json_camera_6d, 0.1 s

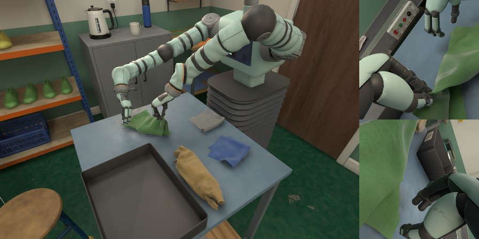R -243 0 893, -19 92 33, 48 38 -79, 32, tips 12 17 105, 17 61 105, 4 62 105. L -78 -11 818, 1 80 61, 93 -23 29, 0, tips 13 -31 105, 18 -41 105, 5 -40 105. Base. Camera 576, -1 -80 -60
{"right": {"position": [-0.243, 0.000, 0.893], "rotation": [0.857, -0.003, 0.516, 0.478, 0.382, -0.791], "gripper": 0.032, "thumb": [0.012, 0.017, 0.105], "index": [0.017, 0.061, 0.105], "middle": [0.004, 0.062, 0.105]}, "left": {"position": [-0.078, -0.011, 0.818], "rotation": [-0.367, -0.560, 0.743, 0.930, -0.230, 0.286], "gripper": 0.000, "thumb": [0.013, -0.031, 0.105], "index": [0.018, -0.041, 0.105], "middle": [0.005, -0.040, 0.105]}, "base": [0.000, 0.000, 0.000]}

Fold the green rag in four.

{"right": {"position": [-0.239, 0.000, 0.894], "rotation": [0.793, -0.027, 0.608, 0.555, 0.442, -0.705], "gripper": 0.032, "thumb": [0.012, 0.017, 0.105], "index": [0.017, 0.062, 0.106], "middle": [0.004, 0.061, 0.106]}, "left": {"position": [-0.078, -0.011, 0.818], "rotation": [-0.367, -0.560, 0.743, 0.930, -0.231, 0.286], "gripper": 0.000, "thumb": [0.016, -0.064, 0.088], "index": [0.015, -0.021, 0.094], "middle": [0.004, -0.031, 0.100]}, "base": [0.000, 0.000, 0.000]}
